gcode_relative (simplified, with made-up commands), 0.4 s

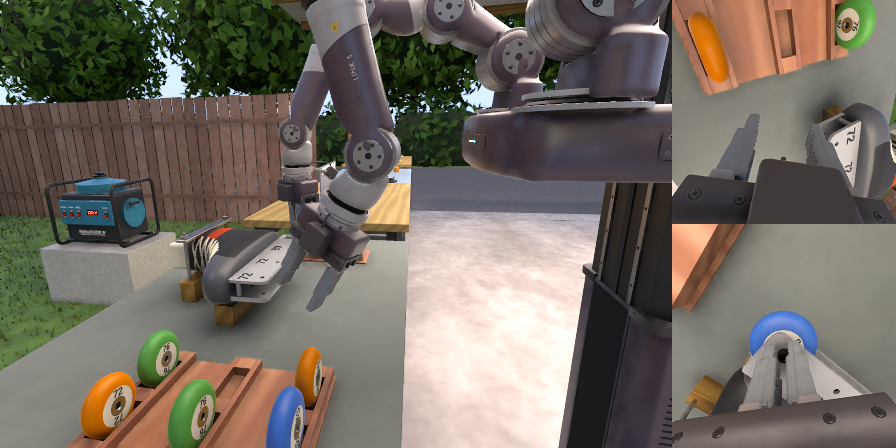R 495 -133 124, 0 0 -100, -80 61 0, 12. L 391 178 127, 48 -3 -88, 83 -31 46, 52. Base. Camera 226 653 353, 22 -94 -25, -98 -22 -2

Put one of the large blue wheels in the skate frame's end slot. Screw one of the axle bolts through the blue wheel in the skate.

T1 G91 G1 X0.1 Y0.8 Z-0.3 A-0.3 B0.4 C-51.0 S0.0
T2 G91 G1 X-16.6 Y70.3 Z-1.2 A1.1 B17.5 C8.3 S52.0
